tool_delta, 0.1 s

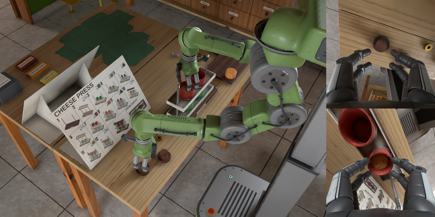R 108 1016 1005, 0 100 1, 42 0 -91, 49, tips 19 -33 146, 18 33 146, -18 32 146, -18 -32 146. L -68 1115 672, 0 100 0, 35 0 94, 44, tips 18 30 147, 18 -30 146, -18 -30 146, -18 30 146. Base. Camera 1203, 0 76 65, 100 0 0

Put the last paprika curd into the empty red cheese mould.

R500500497500500500509t500496500i500504500m500504500r500496500 L500500500500500500501i500499500m500500500r500500500 B500500500
